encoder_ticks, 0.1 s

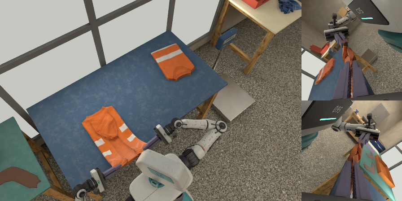R joints 20 81 -9 143 -36 43 -90, 271 -66 261, 2 97 -24, 77 14 62, 5. L joints 9 54 17 135 -47 75 -77, 276 123 262, -3 -97 -24, -76 17 -62, 5. Torso joints 271. Base. Camera -83 217 1684, 37 -32 -87, -62 -79 3
2273,2964,1951,3678,1640,2536,1022,5,2149,2661,2240,3585,1513,2900,1167,5,271,0,0,2048

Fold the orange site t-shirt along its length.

2280,2969,1951,3680,1642,2534,1033,0,2156,2667,2239,3585,1517,2899,1174,1,271,0,0,2048
